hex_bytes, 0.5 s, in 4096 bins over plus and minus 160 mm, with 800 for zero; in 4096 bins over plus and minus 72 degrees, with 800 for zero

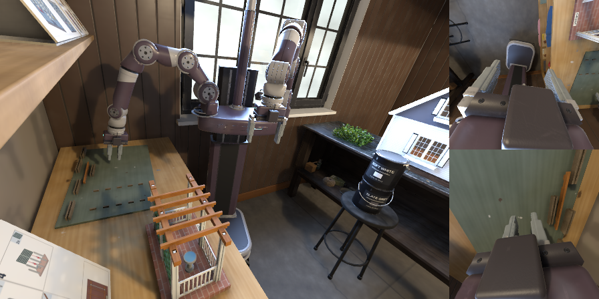R -463 520 820, -15 98 -12, -83 -19 -52, 29. L 171 280 656, 0 100 0, -99 0 -14, 94. Base. Camera 1448, 5 46 89, 99 -11 0

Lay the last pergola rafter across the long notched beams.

6D8CBC9408E17D9898B0A800800800800800800000800800800
